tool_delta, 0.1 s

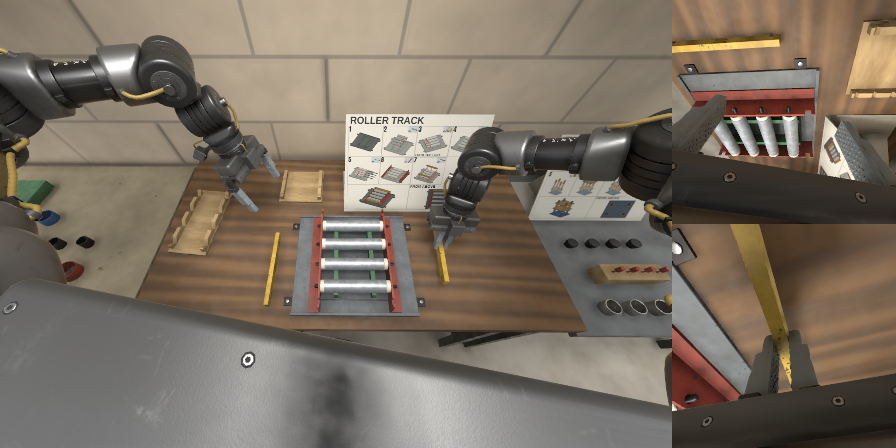R 297 601 317, -1 97 -24, 100 -1 -8, 12. L -184 460 401, 32 94 -11, 32 0 95, 110. Base. Head 10 57. Camera 663, 0 84 54, 100 0 0

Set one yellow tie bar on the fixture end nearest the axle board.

R500473462504504518488 L500499500500500500500 B500500500
